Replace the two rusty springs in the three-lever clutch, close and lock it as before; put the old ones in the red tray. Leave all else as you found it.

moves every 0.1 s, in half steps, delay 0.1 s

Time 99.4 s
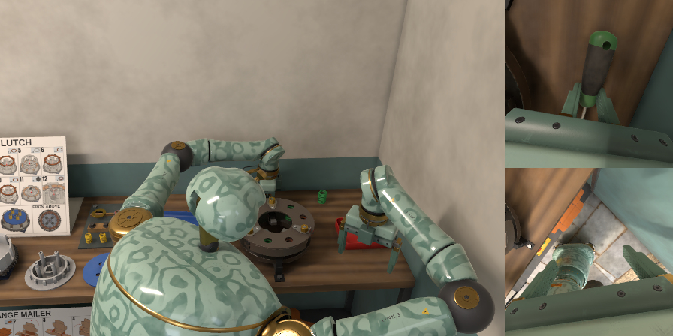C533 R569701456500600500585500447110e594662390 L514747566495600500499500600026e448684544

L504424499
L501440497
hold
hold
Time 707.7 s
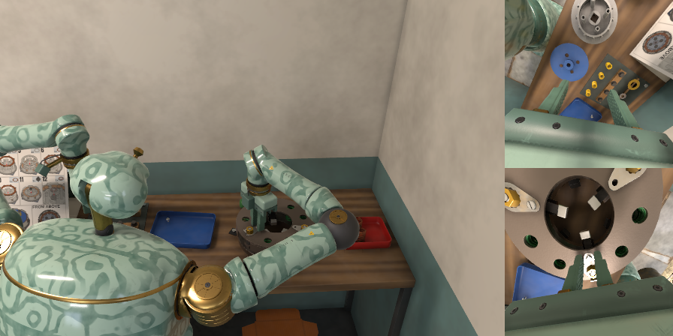C533 R507722511500600499555499417019e550673453 L391699507500600500459500591067e321662512

R435462532500476500500
R402482549499464498500
R386496556500458500500
R380504558500456500500
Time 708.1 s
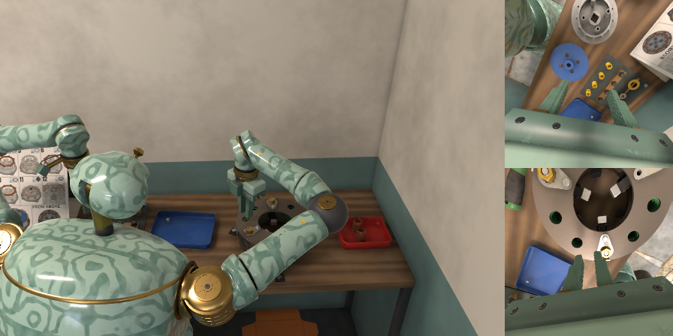C533 R496714517500600499567499426019e542667463 L390699507500600500459500591067e321662512

R380506558501454502500
R379506561501454502500
R379506561501454502500
R380506558502456499500
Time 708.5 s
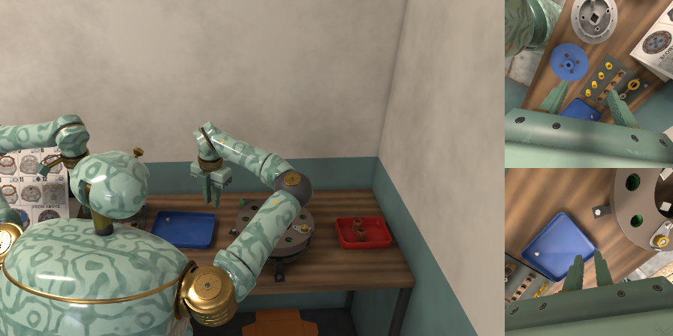C533 R471715529500600498587499451019e523665481 L391699507500600500459500591067e321662512

R380504558503456501500
R388516556503458501500
R400540549503462501500
R430568536503472501500
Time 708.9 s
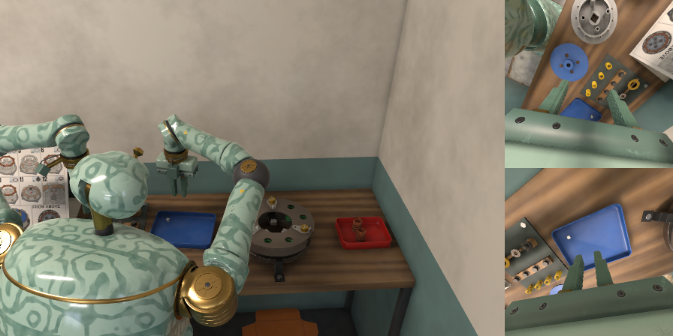C533 R446717541500600498598499481019e498665492 L390699507500600500459500591067e321662512

R466590518
R491596505
R502588499
R502560499
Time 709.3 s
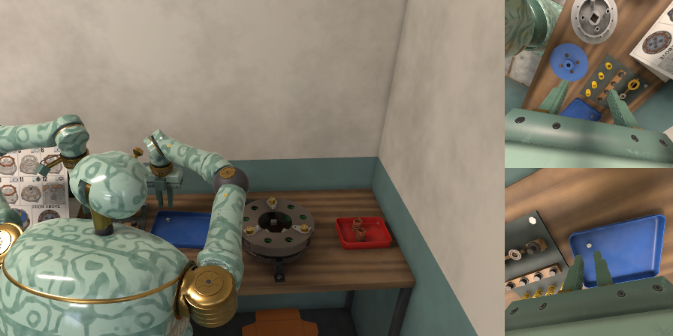C533 R437734545500600498600500493019e489676497 L390699507500600500459500591067e321662512

R500526500
hold
hold
R502506499
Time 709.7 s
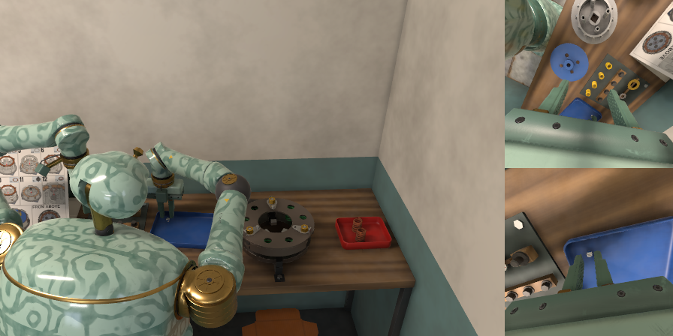C533 R437742545500600499600500493019e490680497 L390699507500600500459500591067e321662512

R502514499
R502520499
R501518497
R501510497
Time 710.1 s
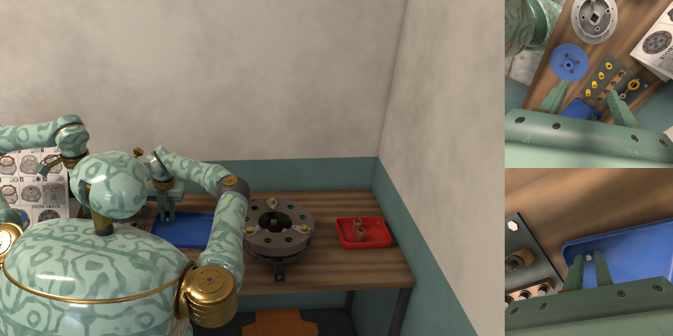C533 R437745545500600499600500493019e490682498 L390699507500600500459500591067e321662512

hold
R500500500
hold
R499500498500500500490
R499498498
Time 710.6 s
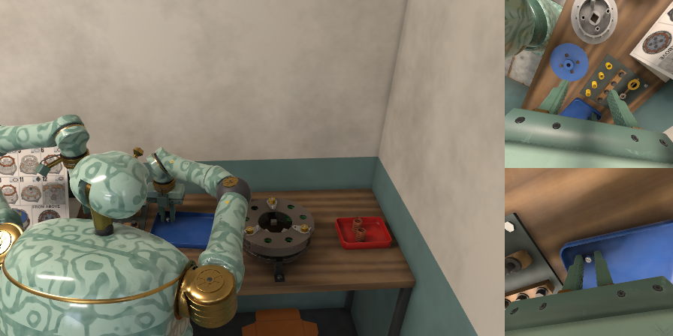C533 R437746545500600499600500493016e490683498 L390699507500600500459500591067e321662512

R499498498500500500497
R500498500
hold
R500492500
R499484498
R499462498
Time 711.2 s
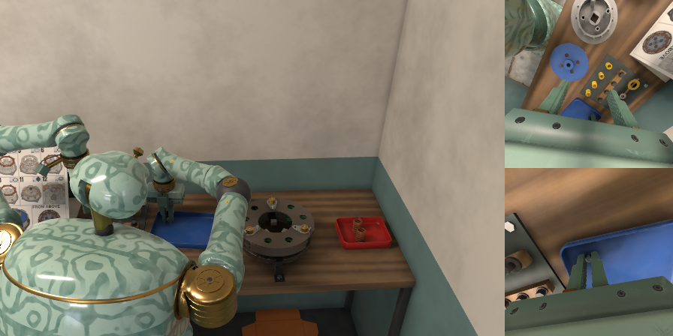C533 R437745545500600499600500493010e490682498 L390699507500600500459500591067e321662512

R500446500
R500458500
hold
R499498498
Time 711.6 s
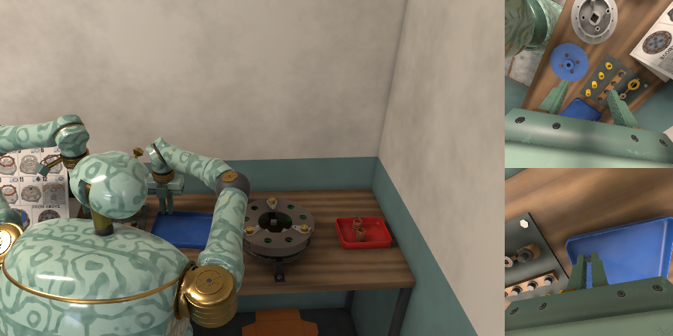C533 R437737545500600499600500493010e490677497 L390699507500600500459500591067e321662512

hold
R499490498500498500500
R502448499500486500500
R504404499500472500500
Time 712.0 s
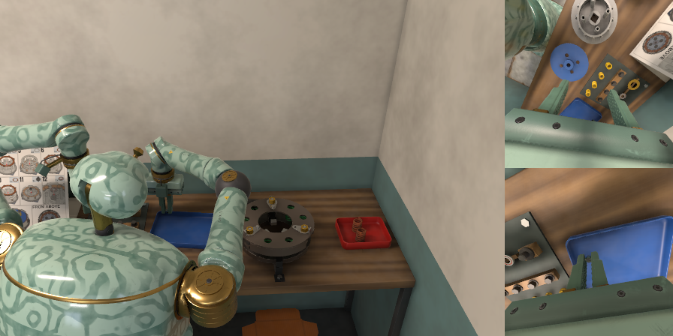C533 R437736545500600499600500494010e490677497 L390699507500600500459500591067e321662512

R518390492500464500500
R541404484500462500500
R577442473500464500500
R604478464498466501500
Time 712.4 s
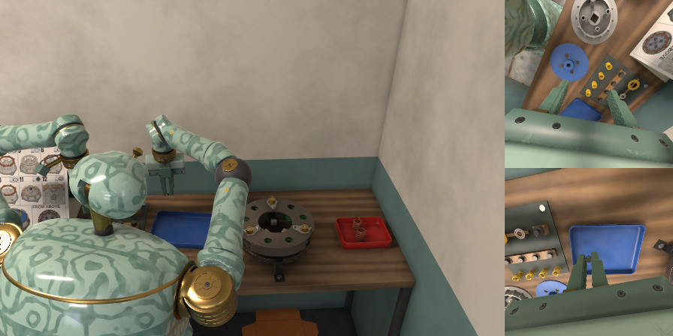C533 R441717544500600499599500517010e492665493 L390699507500600500459500591067e321662512

R619498459498466501500
R619500459500466500500
R619500457499468498500
R619500457499468498500
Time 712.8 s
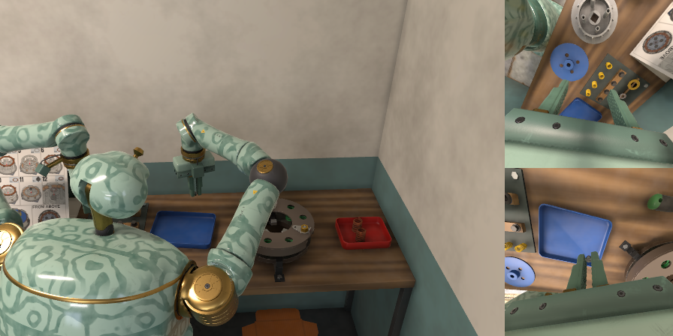C533 R464714537499600499591501541010e514661485 L391699507500600500459500591067e321662512

R619500457497466499500
R619500457497466499500
R619500459497468499500
R621500458500468500500
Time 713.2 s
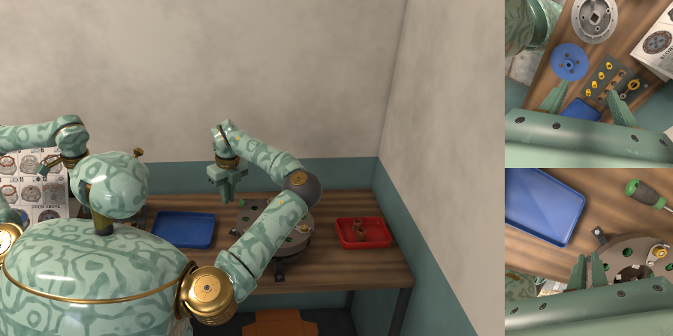C533 R489714528499600499579501562010e532661471 L390699507500600500459500591067e321662512

R621500458500466500500
R620500456499466498500
R619500457499466498500
R615502458499468498500
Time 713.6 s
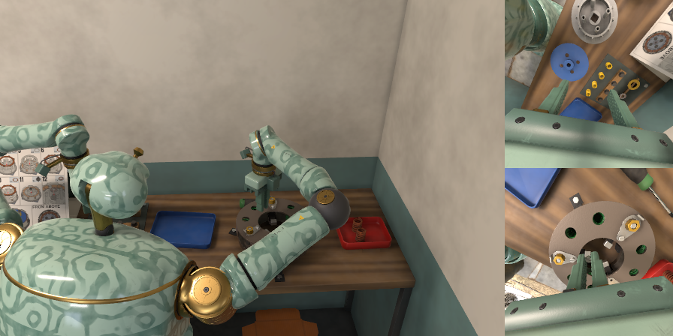C533 R513714520499600499561501579010e545662455 L391699507500600500459500591067e321662512

R594514467499474498500
R566524476497482499500
R536518488
R511506496499498498500
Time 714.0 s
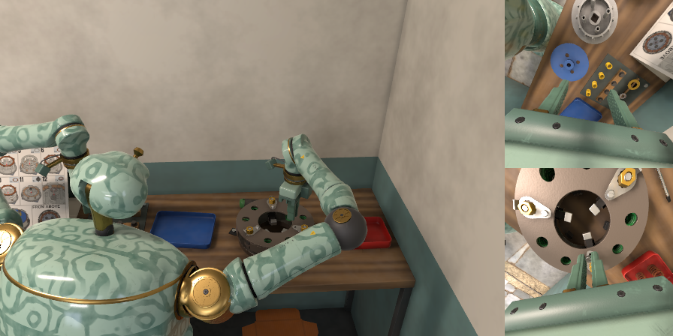C533 R533716513499600499545501589010e551665444 L391699507500600500459500591067e321662512

R501500497
hold
R500502500
R500508500
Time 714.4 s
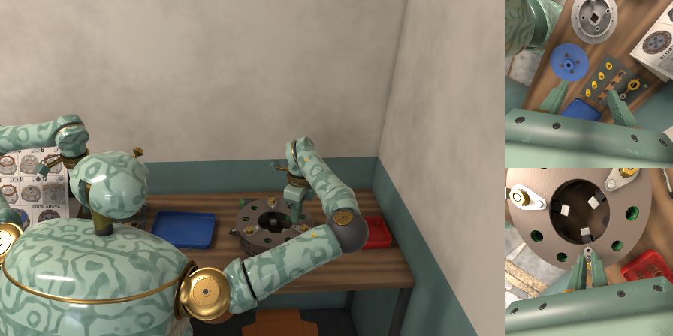C533 R534717512500600499544501590010e552666443 L390699507500600500459500591067e321662512

R497516499
R497520499
R497520499
R497514499501502502500
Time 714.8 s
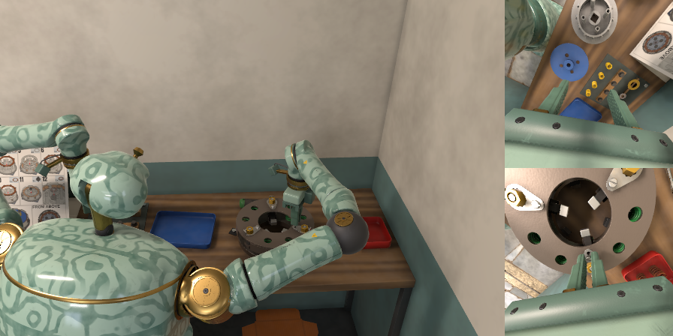C533 R534721512500600499544501590010e552668443 L391699507500600500459500591067e321662512

R499508498
R500506500
R500506500
hold
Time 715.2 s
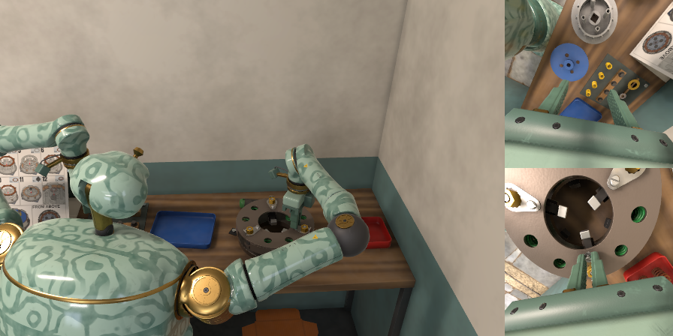C533 R534723512499600499545502589010e552669443 L390699507500600500459500591067e321662512

R499500498
hold
hold
R499498498500500500509
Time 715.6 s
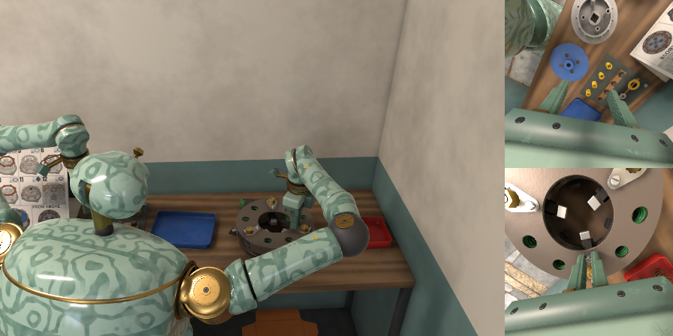C533 R534723512499600499545502589010e552669443 L390699507500600500459500591067e321662512

hold
hold
hold
R500498500 L506500523500500500488
L515502565499498503500
